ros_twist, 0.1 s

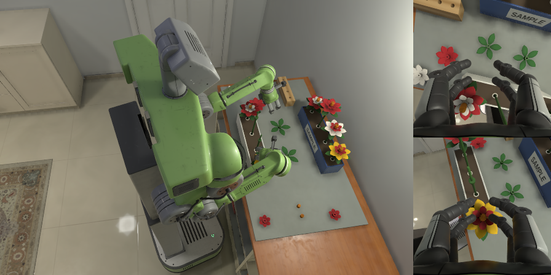R 405 -50 222, 31 54 -78, 87 -50 0, 24, tips 18 -20 147, 18 20 147, -18 20 147, -18 -20 147. L 566 184 215, 34 -1 -94, -4 -100 0, 40, tips 18 28 147, 18 -28 147, -18 -28 147, -18 28 147. Base. Camera -101 -500 1314, 22 48 -85, 92 -39 2

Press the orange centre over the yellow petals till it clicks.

right_twist: {linear: {x: -0.005, y: -0.014, z: 0.046}, angular: {x: 0.00, y: 0.00, z: 0.00}}
right_gripper: {position: 0.014}
right_thumb: {thumb_x: 0.000, thumb_y: 0.024, thumb_z: 0.000}
right_index: {index_x: 0.000, index_y: -0.012, index_z: 0.000}
right_middle: {middle_x: 0.000, middle_y: -0.019, middle_z: 0.001}
right_ring: {ring_x: 0.000, ring_y: 0.017, ring_z: 0.000}
left_twist: {linear: {x: 0.000, y: 0.000, z: 0.000}, angular: {x: 0.00, y: 0.00, z: 0.00}}
left_gripper: {position: 0.039}
left_thumb: {thumb_x: 0.000, thumb_y: 0.000, thumb_z: 0.000}
left_index: {index_x: 0.000, index_y: 0.000, index_z: 0.000}
left_middle: {middle_x: 0.000, middle_y: 0.000, middle_z: 0.000}
left_ring: {ring_x: 0.000, ring_y: 0.000, ring_z: 0.000}
cmd_vel: {linear: {x: 0.000, y: 0.000}, angular: {z: 0.00}}
